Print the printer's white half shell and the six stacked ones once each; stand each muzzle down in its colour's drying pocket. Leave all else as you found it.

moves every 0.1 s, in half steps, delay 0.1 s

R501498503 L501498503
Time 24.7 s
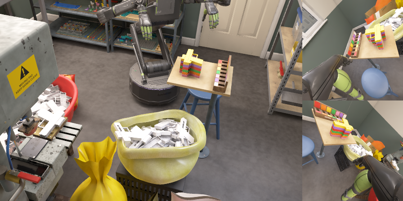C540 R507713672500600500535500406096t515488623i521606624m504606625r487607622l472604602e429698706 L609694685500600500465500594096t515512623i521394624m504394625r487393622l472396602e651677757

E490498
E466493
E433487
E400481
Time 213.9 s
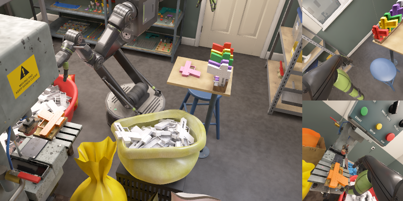C540 R405692504491593465451465420041t515509624i515585625m506544574r490540566l478539560e431714585 L607680715500600501412500548096t515512623i521394624m504394625r487393622l472396602e565660794

R546390472452494476500
R544394472452494476500
R543398469454496478500e521484472
R539404468458496479500e516482475
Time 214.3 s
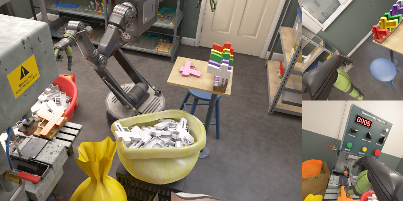C540 R415668496509575435446448433041t515509624i515585625m506544574r490540566l478539560e437711577 L607680715500600501412500548096t515512623i521394624m504394625r487393622l472396602e565660794

R526426461467496484500
R511454455478498490500
R500476457489500495500
R495492462496500499500
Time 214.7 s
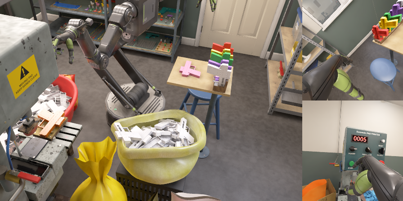C540 R420653487517558420442441444041t515509624i515585625m506544574r490540566l478539560e440707572 L607680715500600501412500548096t515512623i521394624m504394625r487393622l472396602e565660794

R495498472
R498500485
R502500500
R507500514
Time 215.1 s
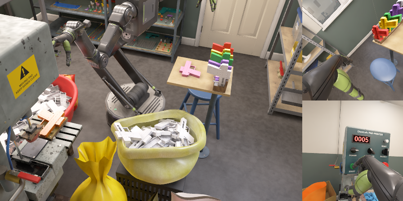C540 R418653482517557420441441445040t515509624i515583625m506544574r490540566l478539560e440704571 L607680715500600500412500548096t515512623i521394624m504394625r487393622l472396602e565660794

R511502531501498502500i501503500
R515506547501496506500t501504500i501498500
R510514550500492518500t501505500i501494500
R502524544500484535500t500502500i500497500
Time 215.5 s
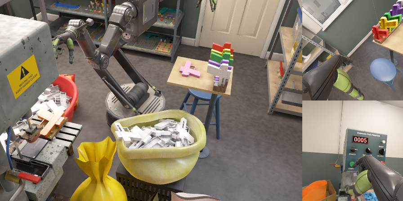C540 R420654490516558420445438444038t515510624i515584625m506544574r490540566l478539560e440708572 L607680715500600501412500548096t515512623i521394624m504394625r487393622l472396602e565660794

R495534530500478549500t500506500i500494500m500500499
R489542518501476556500t499500500i500501500m499500500e459526550
R486546513502474560500t500499500m500500501
R485546513501472562500m500500501
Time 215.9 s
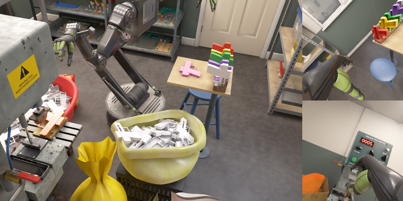C540 R418663496507563422480425437033t515514624i515580625m506544574r490540566l478539560e435714581 L607680715500600501412500548096t515512623i521394624m504394625r487393622l472396602e565660794

R486546515501472562500
R486546515502474560500
R486544513500474560500
R486546513499472562500
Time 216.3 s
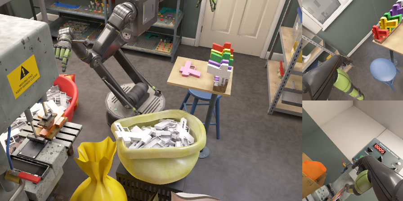C540 R413673499493563423529427438035t515512624i516581625m506544575r490540566l478539560e425717593 L607680715500600500412500548096t515512623i521394624m504394625r487393622l472396602e565660794

R486548513501472562500
R486548513501472562500
R486548515501472562500
R486548515501474562500
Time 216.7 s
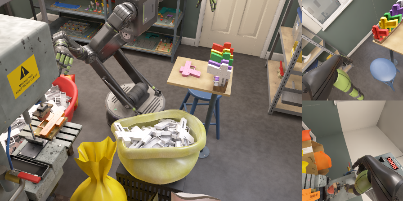C540 R409683502482557420570450448036t515512624i516581625m506544575r490540566l478539560e417715602 L607680715500600500412500548096t515512623i521394624m504394625r487393622l472396602e565660794

R484548515499474562500
R485550513500474560500
R486556507500478549500
R488568499499484537500e506512516
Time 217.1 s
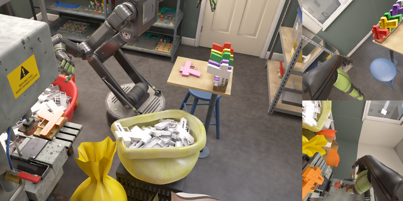C540 R405694505474547416593487465036t515512624i516581625m506544575r490540566l478539560e412714609 L607680715500600500412500548096t515512623i521394624m504394625r487393622l472396602e565660794

R491576487497490522500
R495580480495496511500
R496564483
R499544489
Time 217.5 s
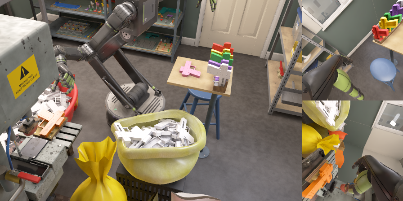C540 R403710503473541413596500471036t515512624i516581625m506544575r490540566l478539560e415718612 L607680715500600501412500548096t515512623i521394624m504394625r487393622l472396602e565660794

R501522496
hold
hold
hold
hold
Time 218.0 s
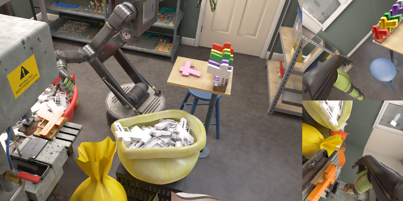C540 R403715502473541413596500470036t515512624i516581625m506544575r490540566l478539560e417720612 L607680715500600500412500548096t515512623i521394624m504394625r487393622l472396602e565660794

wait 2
R499508496496500501500
R498522491491500502500
R495544486486498505500
R492560484484498506500
